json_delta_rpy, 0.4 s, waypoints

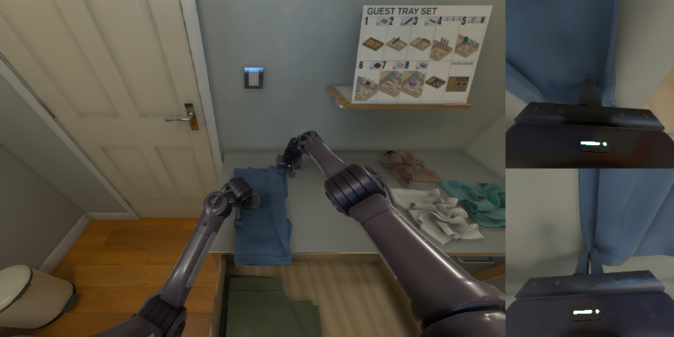R 752 -159 818, 33 5 -94, -2 100 5, 4. L 537 26 819, 34 -7 -94, 21 98 0, 0. Base. Head 0 43. Camera 139 0 1414, 73 0 -68, 0 -100 0

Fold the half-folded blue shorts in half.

{"right": {"position": {"x": 0.4, "y": -3.6, "z": 3.9}, "rotation": {"roll": -1.8, "pitch": -1.2, "yaw": -0.8}, "grip": 0.06}, "left": {"position": {"x": 0.1, "y": -0.2, "z": -1.8}}, "base": {"forward": 0.1, "left": 0.0, "turn_left": 0.0}}
